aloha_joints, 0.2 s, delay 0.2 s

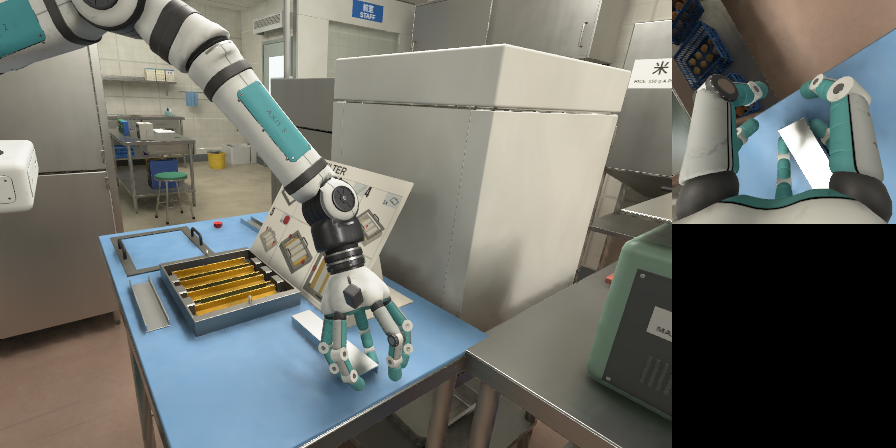R joints 40 62 77 -50 30 -89, 546 -526 33, 1 -50 -87, -2 87 -50, 72, tips 0 -44 146, 41 -13 146, 26 36 147, -26 36 146, -41 -13 147. Torso joints 782. Base. Camera 221 -859 408, 56 77 -32, 82 -58 4
[0.693, 1.082, 1.341, -0.866, 0.520, -1.561, 0.45, 0.000, -0.044, 0.146, 0.041, -0.013, 0.146, 0.026, 0.036, 0.147, -0.026, 0.036, 0.146, -0.041, -0.013, 0.147, 0.782, 0.000, 0.000, 0.000]

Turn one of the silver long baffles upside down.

[0.694, 1.082, 1.338, -0.863, 0.520, -1.566, 0.49, 0.000, -0.051, 0.146, 0.048, -0.016, 0.146, 0.025, 0.041, 0.146, -0.024, 0.040, 0.146, -0.048, -0.016, 0.147, 0.782, 0.000, 0.000, 0.000]
